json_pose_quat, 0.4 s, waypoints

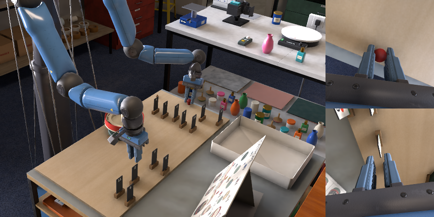R 611 -220 141, 0 10 -99, -100 1 0, 19. L 456 390 34, 9 -33 -94, -97 -26 0, 22. Base. Camera 1314 -1081 1066, -48 69 -54, 80 60 6
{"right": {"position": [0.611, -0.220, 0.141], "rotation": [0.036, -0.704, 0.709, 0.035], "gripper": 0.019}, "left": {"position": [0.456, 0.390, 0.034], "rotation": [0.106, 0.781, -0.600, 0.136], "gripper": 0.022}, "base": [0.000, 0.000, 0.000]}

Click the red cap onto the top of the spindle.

{"left": {"position": [0.426, 0.277, 0.118], "rotation": [0.105, 0.782, -0.600, 0.136], "gripper": 0.001}}
